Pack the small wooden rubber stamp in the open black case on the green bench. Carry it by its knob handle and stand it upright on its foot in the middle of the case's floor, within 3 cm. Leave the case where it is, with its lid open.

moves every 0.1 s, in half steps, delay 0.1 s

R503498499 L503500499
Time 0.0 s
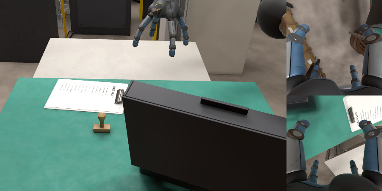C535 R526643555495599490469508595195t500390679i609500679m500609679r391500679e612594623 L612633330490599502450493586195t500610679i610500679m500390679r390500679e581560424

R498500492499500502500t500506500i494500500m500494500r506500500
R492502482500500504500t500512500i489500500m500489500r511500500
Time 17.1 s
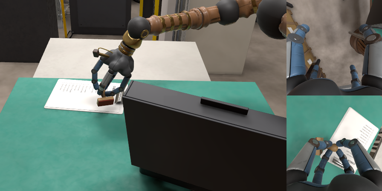C535 R471678520450586493518519597025t500478678i522500678m500523678r477500679e597617582 L612633330490599503450493586195t500610679i610500679m500390679r390500679e581561424

R534492509519480519500t500509496
R532494508517480518500
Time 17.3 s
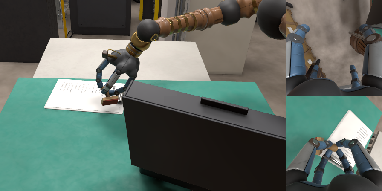C535 R475677521444582495509512599025t500478678i522501678m500522678r477500678e601620587 L612633330490599503450493586195t500610679i610500679m500390679r390500679e581560424

R532494508516482520500r516500492
R531494510518482521500
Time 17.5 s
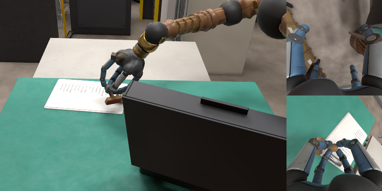C535 R478676522438578496501506600025t500478678i522501678m500522678r477500679e605623592 L612633330490599503450493586195t500610679i610500679m500390679r390500679e581561424

R531496510518480521500
R531496510518480521500e528512533
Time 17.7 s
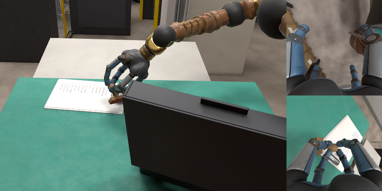C535 R481676523432573497493498600025t500478678i522501678m500522678r477500679e609625596 L612633330490599503450493586195t500610679i610500679m500390679r390500679e581561424

R529496509518480521500e526508532
R529498509519482519500e530510529
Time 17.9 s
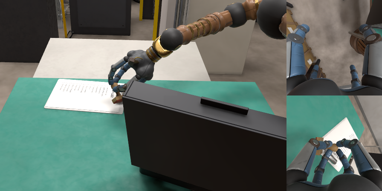C535 R483675524428569496487492599025t500478678i522501678m500522678r477500679e611626598 L612633330490599503450493586195t500610679i610500679m500390679r390500679e581561424

R529498509518482521500i488500494e531512528
R529498509518480521500
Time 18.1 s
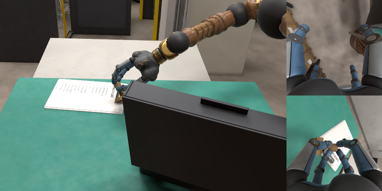C535 R487675525422562496480481596025t500478678i522501678m500522678r477500679e616628604 L612633330490599503450493586195t500610679i610500679m500390679r390500679e581560425

R530498511518480521500
R530498511518480521500
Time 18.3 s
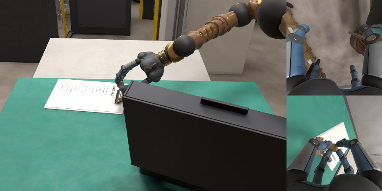C535 R490674526417556494474472593025t500478679i522501678m500522678r477500679e621629607 L612633330490599503450493586195t500610679i610500679m500390679r390500679e581561425

R531500510518480521500
R531500510518482521500e533508527
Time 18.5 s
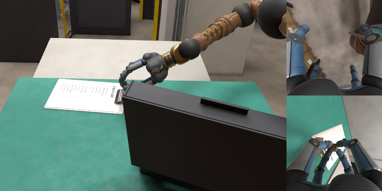C535 R493674527413549491470463588025t500478679i522501678m500522678r477500679e626631611 L612633330490599503450493586195t500610679i610500679m500390679r390500679e581561425

R533502511518482521500
R532504512518480521500
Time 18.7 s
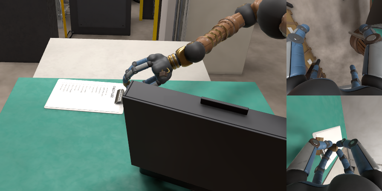C535 R496674528410543488467454583025t500478679i522501678m500522678r477500679e630632614 L612633330490599503450493586195t500610679i610500679m500390679r390500679e581561425

R533504511518480521500
R535506512518480521500e543510521
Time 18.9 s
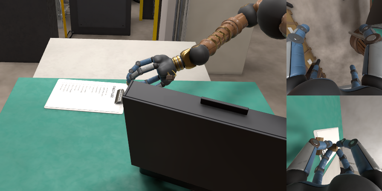C535 R500675529408537484465445576025t500478679i522501678m500522678r477500679e635633617 L612633330490599503450493586195t500610679i610500679m500390679r390500679e581561425

R536510513518480521500e546512520
R538516513516482520500e550520513
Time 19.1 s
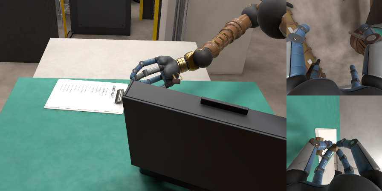C535 R504675530407531480464437569025t500478679i522501678m500522678r477500679e641634620 L612633330490599502450493586195t500610679i610500679m500390679r390500679e581560425

R536522513516484517500e551528507
R528530508e541530495
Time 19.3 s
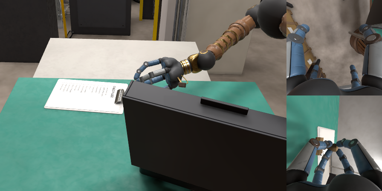C535 R508677531406525475465430562025t500478679i522501678m500522678r477500679e647637621 L612633330490599502450493586195t500610679i610500679m500390679r390500679e581561425

R518536505503498504500i488499494m500487493r516500491e527528487
R510528503t499507496i490499495m500489494r514500492e515520485
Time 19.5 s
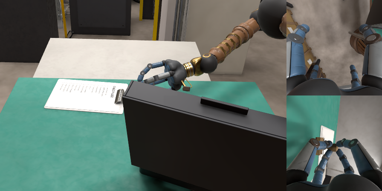C535 R510681532407524473465428560025t500478679i522501678m500522678r477500679e651640620 L612633330490599502450493586195t500610679i610500679m500390679r390500679e581561425

R504520500t499505497i493499497m500491496r512500494e507514488
R502512501t499506497m499492496e501510489
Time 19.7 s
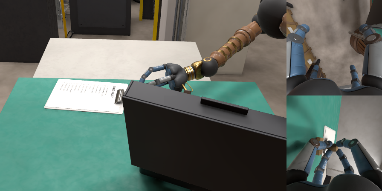C535 R511684532406523474465427559025t500478679i522500678m500522678r478500678e652641619 L612633330490599502450493586195t500610679i610500679m500390679r390500679e581561425

R502508501t499506497e499506493
Rt499506497e497502496
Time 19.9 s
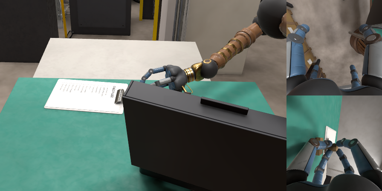C535 R511685532406523474465428560025t500477679i522500678m501522678r478500678e653643618 L612633330490599502450493586195t500610679i610500679m500390679r390500679e581561425

R503500499
hold
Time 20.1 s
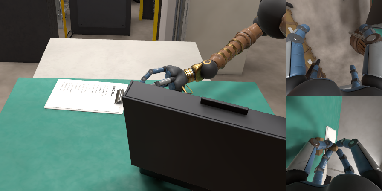C535 R511686532406523474465428560025t500477678i523500678m501522678r478500678e653643618 L612633330490599502450493586195t500610679i610500679m500390679r390500679e581561425

Rt499507497i491500496m499491496r512500494
Rt499505498i493500497m499493497r510500495
Rt500502499i498500499m500497499r503500498
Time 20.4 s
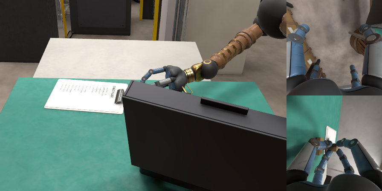C535 R511686532406523474465428560025t500478679i523500678m501523678r478500678e653643618 L612633330490599502450493586195t500610679i610500679m500390679r390500679e581561425

Rt500499500i501500500m500501500r499500500
Rt500498500i501500500r499500500
Rt500498500i502499500m500501500r498500500
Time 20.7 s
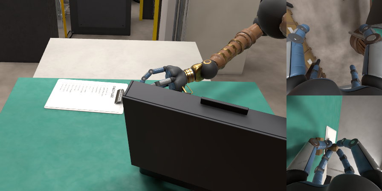C535 R511686532406523474465428560029t500476679i524501679m501524679r476500679e653643618 L612633330490599502450493586195t500610679i610500679m500390679r390500679e581561425

Rt500497500i502499500m500502500r498499500
Rt500494500i506499500m500506500r494499500
Rt500493500i507500500m499509500r493500500
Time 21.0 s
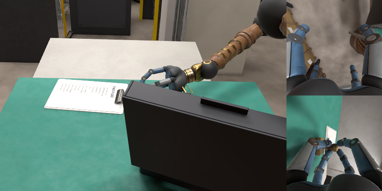C535 R511686532406523474465428560031t500475679i525500679m501525679r475500679e653643618 L612633330490599502450493586195t500610679i610500679m500390679r390500679e581561425

Ri506500500m499506500r494500500
hold
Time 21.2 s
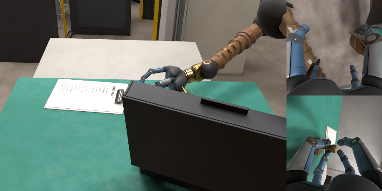C535 R511686532406523474465428560040t500470679i529500678m501529678r471500679e653643618 L612633330490599502450493586195t500610679i610500679m500390679r390500679e581561425

R502498501501500498500t500498500i503500500m500502500r497500500
R502496501502500492500t500496500i504500500m500504500r496500500
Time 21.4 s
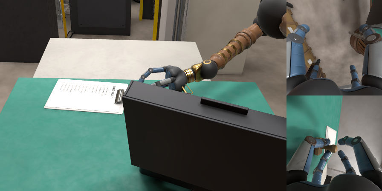C535 R511686532406523474465428560045t500468679i532500679m500532679r468500679e653643618 L612633330490599502450493586195t500610679i610500679m500390679r390500679e581561425

R504496502502500483500i504500500
R504496500499502477500
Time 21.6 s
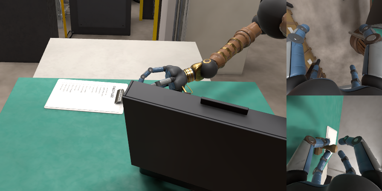C535 R511686532407527474462429559050t500465679i534500678m500535678r465500679e648637621 L612633330490599502450493586195t500610679i610500679m500390679r390500679e581561425

R504494500492504473500
R504492500488508471500
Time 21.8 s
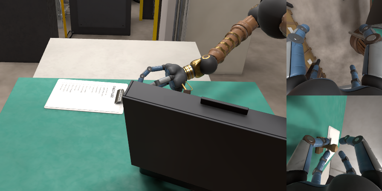C535 R512686532410536474456434561052t500464679i536500679m500536679r464500679e642630624 L611633330490599502450493586195t500610679i610500679m500390679r390500679e581561425

R504492502485510472500e448442513
R504496500483512473500e456452506
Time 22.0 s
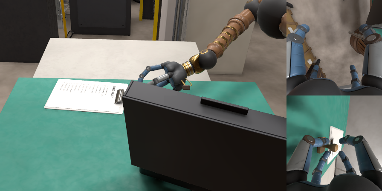C535 R512686532414544475452442566053t500464679i536500679m500536679r464500679e637624626 L612633330490599502450493586195t500610679i610500679m500390679r390500679e581561425

R503496499482514474500
R501496498481516476500
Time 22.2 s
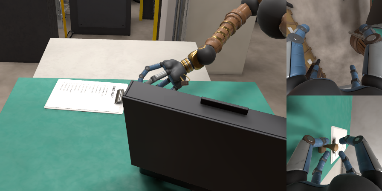C535 R512686533416549476450449570053t500464679i536500679m500536679r464500679e636622627 L612633330490599502450493586195t500610679i610500679m500390679r390500679e581561425

R500496500480516478500
R500496500480518478500e478486495
